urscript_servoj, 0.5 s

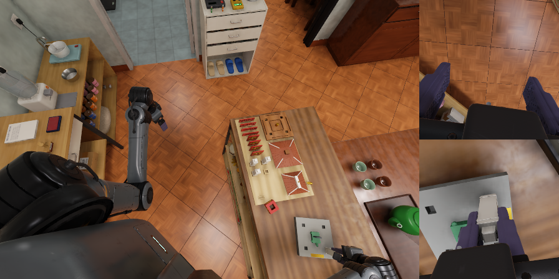R joints 12 8 36 68 4 -82 14, 415 -527 889, 0 0 -100, -81 -59 0, 23. L joints -1 -4 43 111 -7 -108 -36, 321 480 1028, 0 0 -100, 0 -100 0, 94. Torso joints 655. Base. Head 41 69. Camera 202 37 1762, 27 24 -93, 65 -76 0
servoj([0.2047, 0.1400, 0.6266, 1.1881, 0.0619, -1.4288, 0.2364]) # right
rq_move(193) # right
servoj([-0.0170, -0.0686, 0.7482, 1.9342, -0.1290, -1.8774, -0.6269]) # left
rq_move(0) # left
set_torso([0.655])
set_base([0.000, 0.000, 0.0000])
set_head([0.7125, 1.2000])

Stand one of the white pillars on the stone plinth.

servoj([0.2027, 0.1513, 0.6284, 1.1684, -0.0073, -1.4162, 0.3009]) # right
rq_move(153) # right
servoj([-0.0172, -0.0687, 0.7482, 1.9334, -0.1290, -1.8764, -0.6269]) # left
set_base([0.000, 0.000, -0.0003])
